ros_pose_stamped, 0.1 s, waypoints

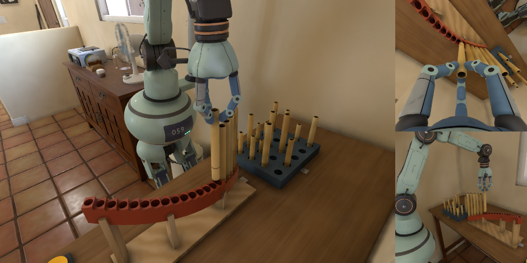R 466 -151 302, 0 -1 -100, -27 96 0, 13, tips 0 -13 146, 12 8 146, -13 8 146. Base. Camera 780 -421 520, -69 50 -52, 62 79 -7
pose: {position: {x: 0.4661, y: -0.1505, z: 0.3020}, orientation: {x: 0.138, y: -0.990, z: 0.003, w: 0.001}}
gripper: {position: 0.0126}
thumb: {thumb_x: 0.0000, thumb_y: -0.0127, thumb_z: 0.1456}
index: {index_x: 0.0120, index_y: 0.0080, index_z: 0.1456}
middle: {middle_x: -0.0135, middle_y: 0.0083, middle_z: 0.1457}
base: {forward: 0.0000, left: 0.0000, turn_left: 0.000}

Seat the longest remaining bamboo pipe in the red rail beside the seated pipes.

pose: {position: {x: 0.4655, y: -0.1478, z: 0.3000}, orientation: {x: 0.138, y: -0.990, z: 0.003, w: 0.001}}
gripper: {position: 0.0000}
thumb: {thumb_x: 0.0000, thumb_y: 0.0020, thumb_z: 0.1379}
index: {index_x: -0.0079, index_y: -0.0008, index_z: 0.1343}
middle: {middle_x: 0.0066, middle_y: -0.0032, middle_z: 0.1327}
base: {forward: 0.0003, left: 0.0002, turn_left: 0.000}
